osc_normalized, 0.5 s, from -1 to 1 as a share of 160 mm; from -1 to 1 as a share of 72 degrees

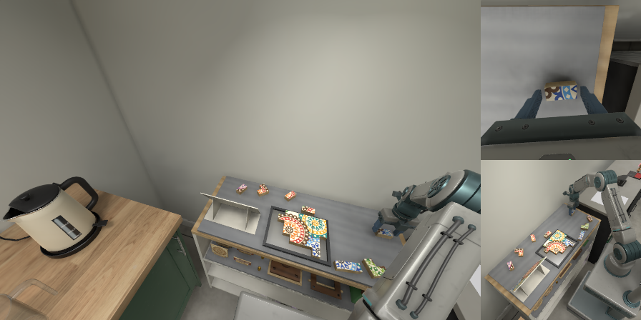R 563 -315 847, 0 -1 -100, 5 -100 1, 71. Base. Camera 6 174 1555, 75 22 -62, 28 -96 0

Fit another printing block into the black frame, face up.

[-0.002, 0.011, 0.167, 0.000, 0.000, 0.000, 0.12, 0.000, 0.000, 0.000]
